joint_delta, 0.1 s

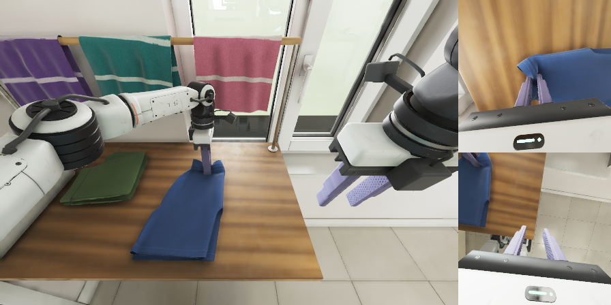R joints 121 57 -92 134 -71 93 -102, 333 -201 192, 17 0 -98, 0 -100 0, 46. L joints 91 4 -105 43 -72 88 -53, 567 76 16, -15 -1 -99, -99 0 15, 15. Torso joints 271. Base. Head 0 42. Camera 153 0 467, 74 0 -67, 0 -100 0

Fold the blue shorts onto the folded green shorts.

L510512500531499500518493 B500500500 E499500
